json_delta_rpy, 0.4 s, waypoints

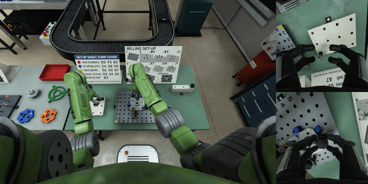R 501 4 90, 0 0 -100, 90 -44 0, 25, tips 18 -20 146, 18 21 147, -18 20 146, -18 -20 146. L 427 301 119, 0 0 -100, 34 94 0, 34, tips 19 25 131, 18 -25 130, -18 -26 131, -18 25 131. Base. Head 0 60. Camera 100 1 814, 50 0 -87, 0 -100 0

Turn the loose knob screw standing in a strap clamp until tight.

{"right": {"position": {"x": 0.1, "y": 0.8, "z": -0.6}, "rotation": {"roll": 0.0, "pitch": 0.0, "yaw": -0.3}, "grip": 0.15, "thumb": {"thumb_x": 0.0, "thumb_y": 5.0, "thumb_z": 0.0}, "index": {"index_x": 0.0, "index_y": -5.0, "index_z": 0.0}, "middle": {"middle_x": 0.0, "middle_y": -4.0, "middle_z": 0.0}, "ring": {"ring_x": 0.0, "ring_y": 5.0, "ring_z": 0.0}}, "left": {"thumb": {"thumb_x": -0.5, "thumb_y": 0.4, "thumb_z": 0.1}, "index": {"index_x": 0.0, "index_y": -0.1, "index_z": 0.4}, "middle": {"middle_x": 0.0, "middle_y": -0.2, "middle_z": -0.2}, "ring": {"ring_x": 0.0, "ring_y": 0.5, "ring_z": -0.1}}, "base": {"forward": 0.1, "left": 0.0, "turn_left": 0.0}, "head": {"pan": 0.0, "tilt": -0.1}}
